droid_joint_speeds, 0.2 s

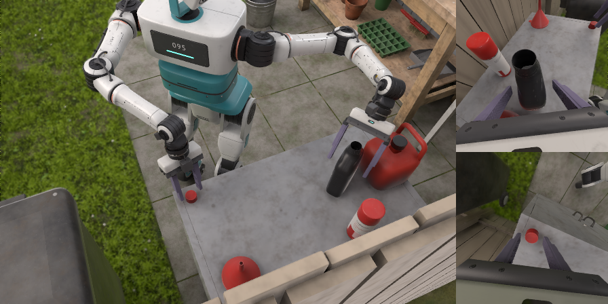R joints 94 -10 -96 67 -93 72 -161, 486 173 39, 19 20 -96, -86 50 -7, 60. L joints 104 135 -88 103 -70 76 -46, 243 615 112, 61 -14 -78, -22 -97 0, 109. Torso joints 370. Camera 948 532 1121, -50 -23 -83, -39 92 -2

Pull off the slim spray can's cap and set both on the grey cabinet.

[0.14, 0.29, 0.25, 0.44, 0.00, -0.13, 1.40, 0.53, -0.15, -0.04, 0.48, -0.01, 0.07, 0.28, 0.29, 0.15, 0.003]
